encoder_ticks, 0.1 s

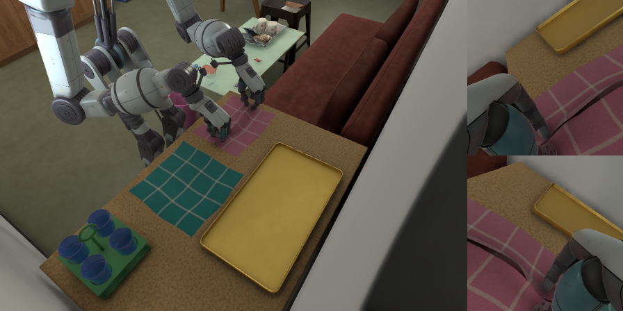R joints 6 13 -17 127 -7 -82 29, 487 -142 22, -4 1 -100, 99 -14 -4, 10, tips 21 37 153, 23 80 155, 9 54 92. L joints 16 18 -28 121 2 -80 26, 521 65 22, -4 0 -100, -99 15 4, 1, tips 22 -42 152, 25 -73 153, 8 -54 90. Torso joints 525. Base. Camera 898 -771 811, -31 56 -77, 89 46 -2
2116,2191,1857,3491,1964,1110,2374,10,21,37,153,23,80,155,9,54,92,2234,2255,1725,3430,2069,1134,2342,1,22,-42,152,25,-73,153,8,-54,90,525,0,0,2048

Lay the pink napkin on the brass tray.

2116,2191,1857,3491,1964,1110,2374,8,21,41,153,23,79,155,9,55,93,2232,2254,1724,3430,2069,1135,2342,0,22,-49,151,25,-67,152,8,-54,86,525,0,0,2048
